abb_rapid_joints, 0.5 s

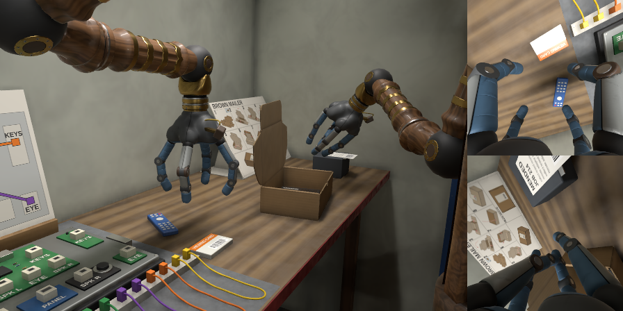R joints -35 9 61 110 19 -83 -156, 703 -357 141, 63 17 -76, -55 78 -29, 0, tips 0 26 161, 32 5 189, -1 36 190, -32 4 190. L joints 57 66 -110 116 60 -84 20, 542 201 120, -1 0 -100, -71 70 0, 125, tips 0 72 179, 72 0 179, 0 -72 179, -72 0 179. Torso joints 445. Base. Camera -272 620 401, 82 -53 -22, -54 -84 1
T_ROB_R: MoveAbsJ [-35.5,9.0,61.2,110.2,18.6,-82.9,-155.7], vmax, fine, tool0;
T_ROB_R: g_MoveTo 0.0;
T_ROB_R: Set_thumb [0.0,26.0,161.0];
T_ROB_R: Set_index [32.2,5.1,189.3];
T_ROB_R: Set_middle [-1.0,35.7,190.4];
T_ROB_R: Set_ring [-32.3,3.6,189.6];
T_ROB_L: MoveAbsJ [56.7,65.7,-109.7,115.7,59.7,-84.3,20.1], vmax, fine, tool0;
T_ROB_L: g_MoveTo 124.5;
T_ROB_L: Set_thumb [0.0,72.3,178.9];
T_ROB_L: Set_index [71.8,0.4,178.9];
T_ROB_L: Set_middle [0.0,-71.9,178.7];
T_ROB_L: Set_ring [-71.5,0.2,179.2];
Set_torso [444.8];
Set_base [0.0,0.0,0.0];

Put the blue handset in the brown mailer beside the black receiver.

T_ROB_R: MoveAbsJ [-35.5,8.9,61.3,110.2,18.6,-82.9,-155.7], vmax, fine, tool0;
T_ROB_R: Set_thumb [0.0,27.1,160.1];
T_ROB_R: Set_index [32.8,5.2,190.0];
T_ROB_R: Set_middle [-1.0,32.2,189.6];
T_ROB_R: Set_ring [-32.1,3.6,189.5];
T_ROB_L: MoveAbsJ [56.1,67.7,-108.2,107.4,62.8,-80.9,8.8], vmax, fine, tool0;
T_ROB_L: g_MoveTo 109.0;
T_ROB_L: Set_thumb [0.0,64.7,178.4];
T_ROB_L: Set_index [64.5,0.4,178.5];
T_ROB_L: Set_middle [0.0,-64.8,178.7];
T_ROB_L: Set_ring [-64.2,0.2,178.3];
Set_base [0.2,0.2,0.0];
